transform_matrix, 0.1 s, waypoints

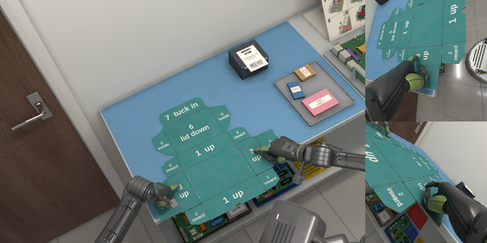R 494 -106 839, 23 19 -96, 72 63 29, 0, tips 33 78 95, 30 113 120, 5 40 64, -10 37 59, -22 38 55. L 396 310 868, -27 22 -94, -73 59 35, 0, tips 31 -83 89, 19 -146 93, 5 -40 64, -10 -38 59, -21 -38 54. Base. Camera -195 181 2231, 56 -1 -83, -20 -97 -13
right matrix: -0.656 0.720 0.226 0.494 0.754 0.629 0.187 -0.106 -0.007 0.294 -0.956 0.839; gripper: 0.000; thumb: 0.033 0.078 0.095; index: 0.030 0.113 0.120; middle: 0.005 0.040 0.064; ring: -0.010 0.037 0.059; little: -0.022 0.038 0.055
left matrix: -0.628 -0.729 -0.271 0.396 -0.778 0.587 0.225 0.310 -0.005 0.352 -0.936 0.868; gripper: 0.000; thumb: 0.031 -0.083 0.089; index: 0.019 -0.146 0.093; middle: 0.005 -0.040 0.064; ring: -0.010 -0.038 0.059; little: -0.021 -0.038 0.054
base: 0.000 0.000 0.000

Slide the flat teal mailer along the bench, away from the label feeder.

right matrix: -0.657 0.724 0.209 0.489 0.754 0.636 0.166 -0.111 -0.012 0.266 -0.964 0.833; thumb: 0.033 0.078 0.094; index: 0.028 0.097 0.125; ring: -0.010 0.038 0.059
left matrix: -0.638 -0.705 -0.311 0.388 -0.770 0.587 0.250 0.310 0.007 0.399 -0.917 0.862; index: 0.031 -0.133 0.107
